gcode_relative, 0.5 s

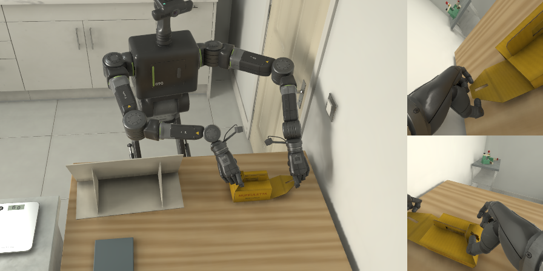R 601 171 102, 15 48 -86, 98 -17 7, 30, tips 15 16 107, 16 78 107, 6 44 74, -9 40 66, -21 39 60. L 621 403 47, 3 15 -99, -99 17 -1, 25, tips 16 -19 107, 16 -75 107, 6 -44 68, -10 -41 61, -22 -40 55. Base. Camera 1678 -385 1466, -68 24 -69, 29 95 5

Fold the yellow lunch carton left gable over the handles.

T1 G91 G1 X0.0 Y0.0 Z0.0 A0.0 B0.0 C0.0 S31.1
T2 G91 G1 X-0.1 Y-2.9 Z5.6 A0.9 B-0.1 C0.0 S10.6
